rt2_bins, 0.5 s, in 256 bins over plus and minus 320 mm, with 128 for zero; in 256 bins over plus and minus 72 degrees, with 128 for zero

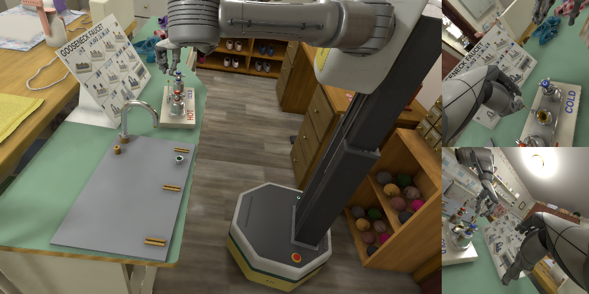R 698 -210 1031, 27 55 -79, 35 70 62, 104, tips 9 -10 133, 25 112 135, 6 113 135, -11 113 131. L 644 46 1007, 0 1 -100, -94 33 0, 9, tips 17 -39 134, 26 -65 136, 7 -63 135, -11 -47 60. Base. Camera 273 934 1479, 11 -75 -66, -96 -25 12

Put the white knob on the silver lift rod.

0 128 128 128 128 128 128 0 128 128 128 128 128 128 128 128 128 128 128 128 128 129 128 128 128 128 255 128 128 128 128 128 128 128 128 128 128 128 128 128 128 128
